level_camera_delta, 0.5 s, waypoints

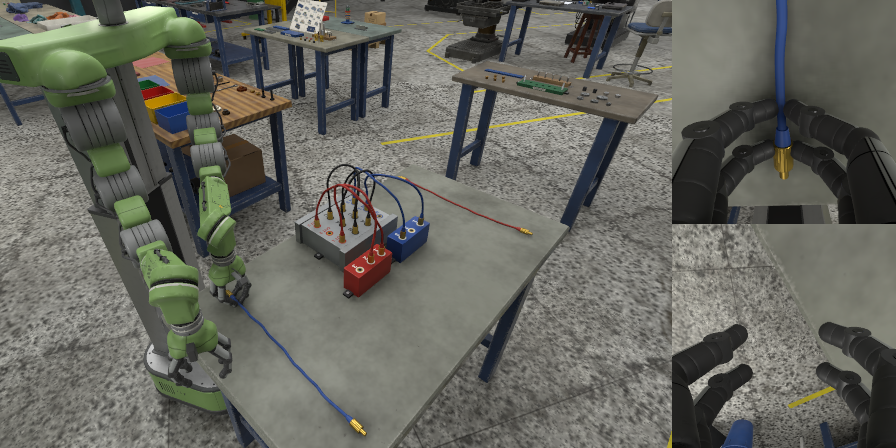R -287 757 481, 1 100 -2, 96 -1 28, 54, tips 18 -35 146, 18 35 146, -18 35 146, -18 -35 146. L -298 837 759, -1 100 1, -73 0 -68, 3, tips 18 7 146, 18 -12 147, -18 -13 145, -18 12 144. Base. Camera 852, 0 60 80, 100 1 0

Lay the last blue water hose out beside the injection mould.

R555504530502500500499t500500500i500500500m500500500r500500500 L513474539500508500497t500455460i500557441m500553449r500448451 B500500500
